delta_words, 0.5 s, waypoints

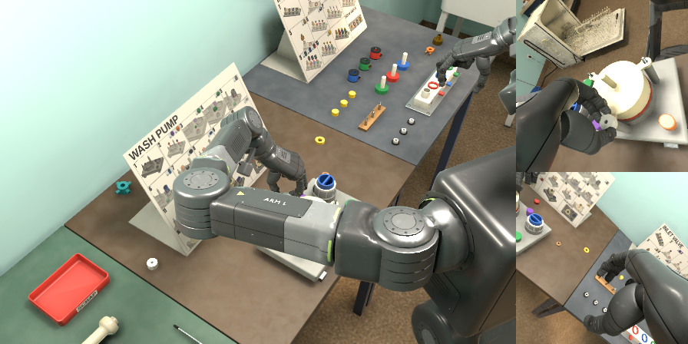R 479 785 1037, 0 100 0, -90 0 44, 62, tips 15 9 124, 24 85 126, 6 85 125, -10 40 66, -22 39 60. L 73 979 859, 0 100 1, -99 0 11, 16, tips 18 -30 124, 24 -63 125, 6 -60 125, -10 -43 56, -22 -42 51. Base. Camera 1927, 0 72 69, 100 -1 0

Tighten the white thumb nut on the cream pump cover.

R left 1 up 1 near 1 tipaway 0t500500500i500500500m500500500r500500499l500500500 L near 4 tipnear 1 cw 6 close 15t493472488i498514495m500513493r500500500l500500500 B500500500
